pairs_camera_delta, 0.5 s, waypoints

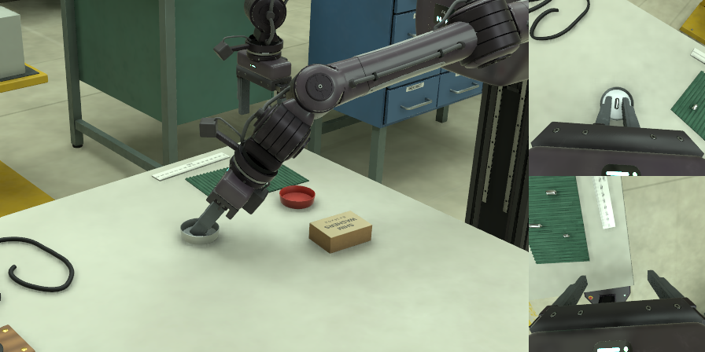R -4 -111 1667, -2 90 43, -59 -36 72, 110. L -96 76 1352, -58 67 47, 25 -40 88, 18. Camera 670, 2 -90 -43

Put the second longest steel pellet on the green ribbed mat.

R: position x=+0 y=+0 z=+0 rotation rx=+0.0 ry=+0.0 rz=+0.1 | L: position x=+0 y=-5 z=-3 grip=-18
